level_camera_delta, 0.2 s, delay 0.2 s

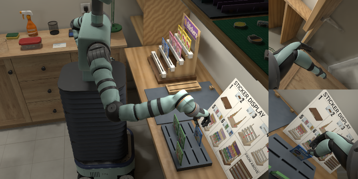R 291 853 829, 7 100 2, 98 -7 19, 10, tips 12 28 105, 17 51 105, 4 51 105. L -194 1115 1717, 45 82 35, -64 57 -51, 81, tips 13 10 103, 18 -89 104, 3 -90 105. Base. Camera 1844, 0 62 79, 100 1 0

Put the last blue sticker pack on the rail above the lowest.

R501512498499500500501t500500500m500500500 L500500500 B500500500
